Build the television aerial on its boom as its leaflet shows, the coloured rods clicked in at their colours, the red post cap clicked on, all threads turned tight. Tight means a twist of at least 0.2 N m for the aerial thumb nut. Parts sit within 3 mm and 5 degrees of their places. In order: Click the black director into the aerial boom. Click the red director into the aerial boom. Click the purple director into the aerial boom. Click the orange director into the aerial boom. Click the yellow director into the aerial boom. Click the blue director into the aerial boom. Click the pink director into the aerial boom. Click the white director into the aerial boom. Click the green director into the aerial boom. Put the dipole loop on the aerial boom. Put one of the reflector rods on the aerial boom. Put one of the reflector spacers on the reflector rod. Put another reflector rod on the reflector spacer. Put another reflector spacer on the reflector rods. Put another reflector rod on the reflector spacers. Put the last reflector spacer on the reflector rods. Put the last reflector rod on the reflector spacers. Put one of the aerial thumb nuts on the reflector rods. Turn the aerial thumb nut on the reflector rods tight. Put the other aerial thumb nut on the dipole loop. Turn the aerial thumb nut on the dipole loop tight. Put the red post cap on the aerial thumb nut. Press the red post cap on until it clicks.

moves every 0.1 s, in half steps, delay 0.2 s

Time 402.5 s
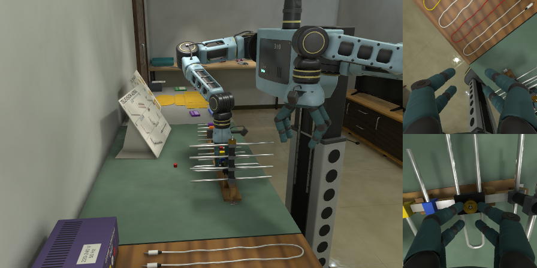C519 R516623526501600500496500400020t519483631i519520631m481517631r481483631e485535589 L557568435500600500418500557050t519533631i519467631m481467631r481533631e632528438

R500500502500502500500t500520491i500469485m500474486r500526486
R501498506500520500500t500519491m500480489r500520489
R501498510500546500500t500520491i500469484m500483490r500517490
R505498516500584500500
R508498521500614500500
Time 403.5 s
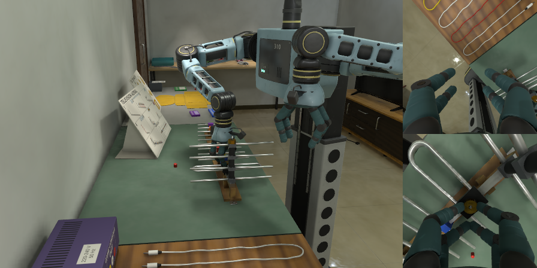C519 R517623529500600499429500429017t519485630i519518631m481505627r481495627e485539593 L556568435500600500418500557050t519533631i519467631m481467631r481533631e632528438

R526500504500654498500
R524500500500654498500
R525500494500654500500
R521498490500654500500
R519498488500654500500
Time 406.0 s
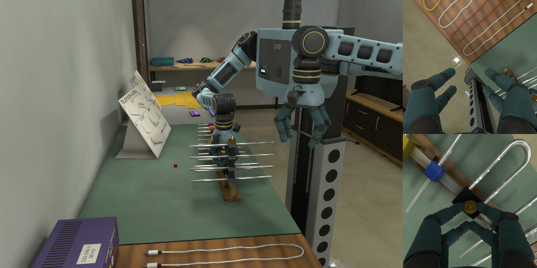C519 R517624523502600501574499433017t519484630i519517631m481505627r481495627e503575597 L556568435500600500418500557050t519533631i519467631m481467631r481533631e632528438

Rt500517493i499474487m500485492r500515492
Rt500507498i500488496m500494497r500506497
Rt500499500i500501500m500501500r500499500
Rt500497500i500503500m500503500r500497500
Rt500496500i500505500m500504500r500496500
Rt500495500i500505500m500510502r500491502
Ri500503500m500511503r500489503
R502500504t500498500i500501500m500510503r500490503
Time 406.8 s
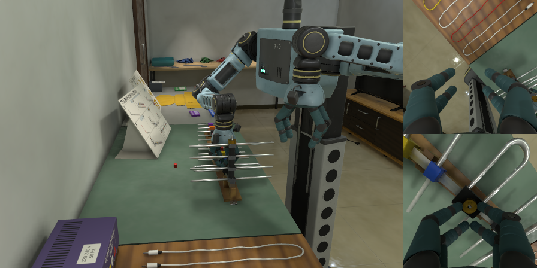C519 R517623523502600501574499433025t519480631i519521631m481509627r481491627e503575597 L557568435500600500418500557050t519533631i519467631m481467631r481533631e632528438

R502500504500498500500m500507502r500492502
R504500500500480502500m500505501
R508498499500454502500m500503501r500497501
R512498495500416502500
R518498496500384500500
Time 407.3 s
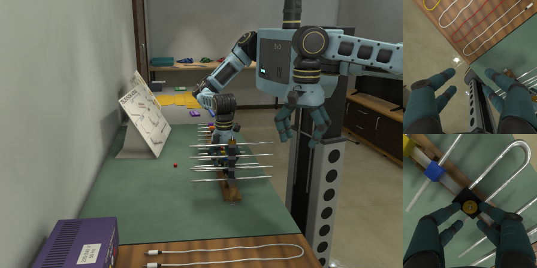C519 R517624523501600501577500436030t519477631i519523631m481521630r481479630e502575597 L557568435500600500418500557050t519533631i519467631m481467631r481533631e632528438

R522498498500362500500
R524498502500352500500
R526498506500348500500
R525498510500348500500
R523500516500348500500
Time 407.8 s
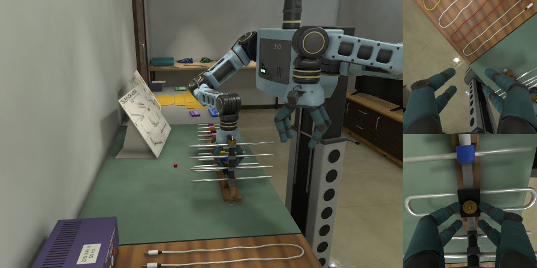C519 R521623522500600501599500512030t519477631i519523631m481522631r481478631e498570594 L556568435500600500418500557050t519533631i519467631m481467631r481533631e632528438

R518500520500348502500
R514500523500346500500
R510500525500346500500
R506498527500346500500
R500498528500348500500
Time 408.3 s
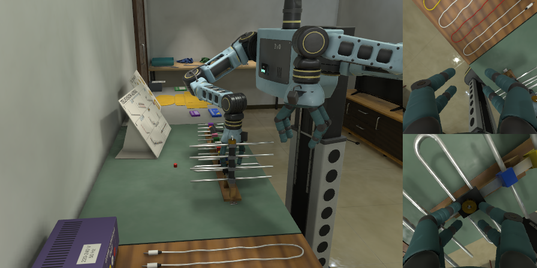C519 R525623524499600500540500592030t519477631i519523631m481522631r481478631e493562593 L557568435500600500418500557050t519533631i519467631m481467631r481533631e632528438

R496498528500348500500
R492500525500346500500
R486500523500346500500
R482500519500346500500
R481498514500346500500
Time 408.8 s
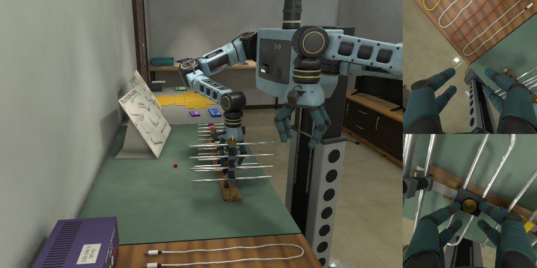C519 R524623529499600499441500581030t519477631i519523631m481522631r481478631e488553594 L557568435500600500418500557050t519533631i519467631m481467631r481533631e632528438

R477498508500346500500
R476498504498348500500
R476500500498348500500
R478500494498346500500
R481500490500346502500
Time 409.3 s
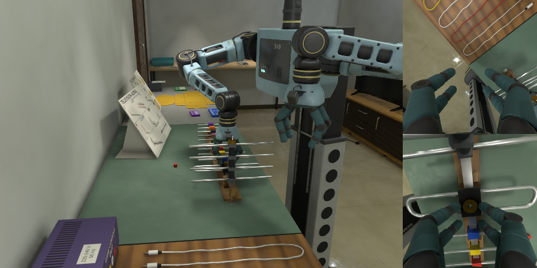C519 R520623531500600498400500491030t519477631i519523631m481522631r481478631e485544595 L557568435500600500418500557050t519533631i519467631m481467631r481533631e632528438

R483498487500346502500
R485498483500348502500
R489498483500366500500
R495498486500388500500
R499500492500426500500
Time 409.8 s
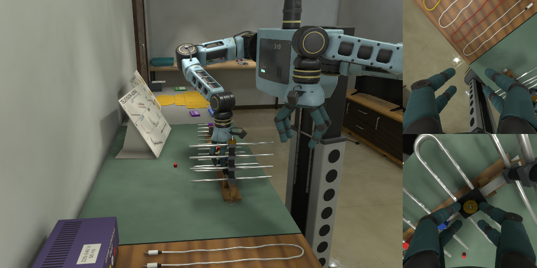C519 R516623528501600499457500410030t519477631i519523631m481522631r481478631e485537592 L557568435500600500418500557050t519533631i519467631m481467631r481533631e632528438

R500498496498458500500
hold
hold
hold
hold
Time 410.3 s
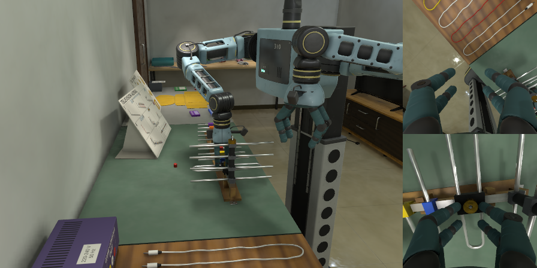C519 R516623526502600500497500400030t519477631i519523631m481522631r481478631e485535589 L557568435500600500418500557050t519533631i519467631m481467631r481533631e632528438

Rt500504500i500496500m500497500r500503500
R500500502t500505500i500495500m500495500r500505500
Rt500505500i500495500
Rt500505500i500495500m500495500r500505500
Rt500501499i500497499m500498499r500502499
Rt500508496i500485494m500487495r500513495
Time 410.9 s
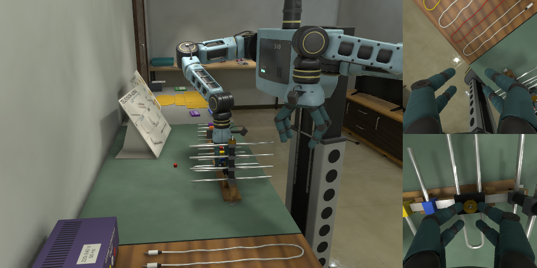C519 R516623526502600499498499400021t519482631i519520631m481518631r481482631e485535589 L557568435500600500418500557050t519533631i519467631m481467631r481533631e632528438

Rt500515493i500475488m500478489r500522489
Rt500519492i500470485m500475487r500525487
R500498502500502500500m500483490r500517490
R501498506500520500500i500470485m500484491r500516491
R501498510500546500500
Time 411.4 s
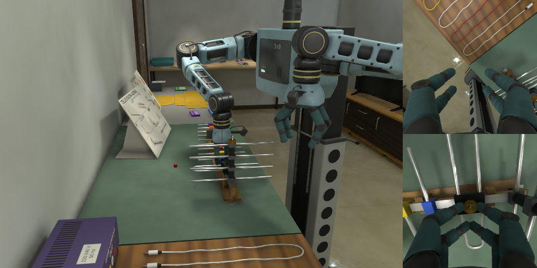C519 R516623526502600499498500400017t519484630i519518631m481505626r481495626e485535589 L557568435500600500418500557050t519533631i519467631m481467631r481533631e632528438

R505498514500584500500
R508498521500616500500
R512498521500636500500
R516500521500648500500
R521500518500652500500
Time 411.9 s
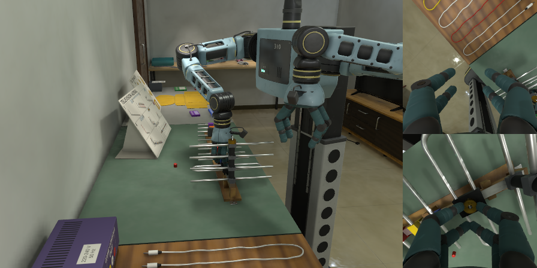C519 R516623528501600499454500411017t519484630i519517631m481505626r481495626e485537591 L556568435500600500418500557050t519533631i519467631m481467631r481533631e632528438

R523500514500654500500
R523498510500654500500
R524498504500654500500
R524500500500654500500
R525500494500654500500
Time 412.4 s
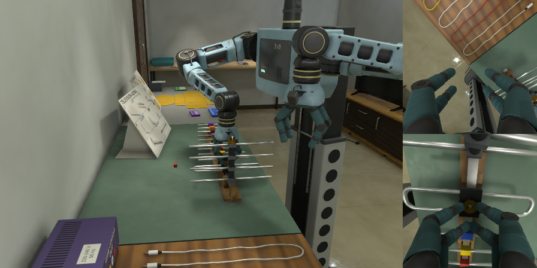C519 R520623531499600499400499493017t519484630i519517631m481505626r481495626e485543595 L557568435500600500418500557050t519533631i519467631m481467631r481533631e632528438

R523500490500654500500
R519500486500654500500
R513500483498654500500
R510500481498654500500
R506500478500654502500
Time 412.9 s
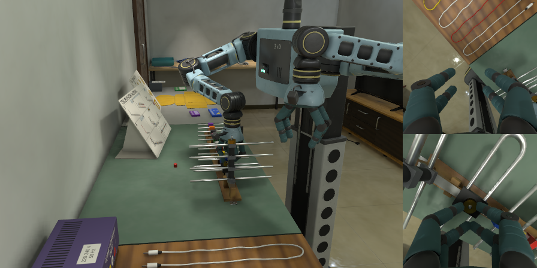C519 R524624529498600500443499582017t519484630i519517631m481505626r481495626e488552594 L556568435500600500418500557050t519533631i519467631m481467631r481533631e632528438

R502500478500654500500
R496500480500654500500
R492500481500654500500
R487500485500654500500
R483500487500654502500
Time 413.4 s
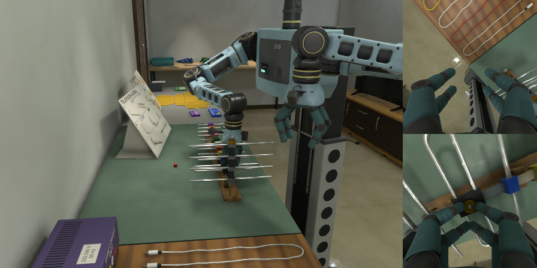C519 R524624524499600502542499591017t519484630i519517631m481505626r481495626e493561593 L556568435500600500418500557050t519533631i519467631m481467631r481533631e632528438

R481500490500654502500
R478500496500654502500
R478500500500654500500
R477500506500654500500
R479500508500636500500
